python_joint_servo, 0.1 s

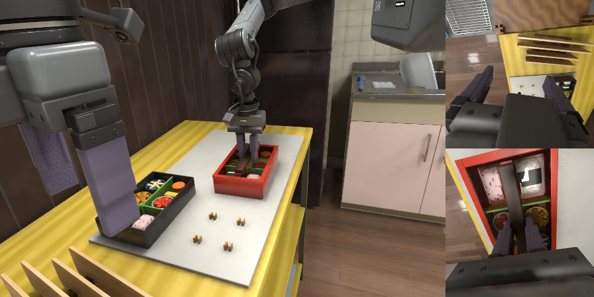R joints 83 27 -111 113 -70 -15 -89, 365 -112 931, 0 0 -100, 99 -13 0, 24. L joints 142 64 -144 112 -78 17 -166, 420 420 1151, 0 0 -100, 90 -43 0, 94. Torso joints 685. Base. Camera 244 593 1279, 24 -88 -41, -97 -23 -8
right.servo_j([1.453, 0.479, -1.943, 1.964, -1.213, -0.255, -1.553])
right.gripper.move(0.024)
left.servo_j([2.473, 1.115, -2.506, 1.954, -1.359, 0.293, -2.889])
left.gripper.move(0.094)
torso.move(0.685)
base.move(0.000, 0.000, 0.000)

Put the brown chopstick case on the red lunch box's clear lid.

right.servo_j([1.453, 0.477, -1.943, 1.963, -1.215, -0.255, -1.551])
right.gripper.move(0.036)
